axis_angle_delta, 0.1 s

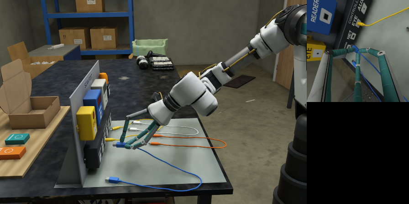R 621 48 86, 71 -2 -71, -71 3 -71, 11, tips 0 -18 199, 7 5 200, -7 5 200. Camera 453 831 541, 9 -93 -36, -100 -9 -2

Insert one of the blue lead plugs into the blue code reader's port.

position: 0.6 -3.6 5.4; rotation: -0.11 -0.02 0.99 5.5; gripper: 0.7; thumb: 0.0 0.0 0.0; index: -1.3 -0.1 -0.4; middle: 1.2 -0.1 -0.4
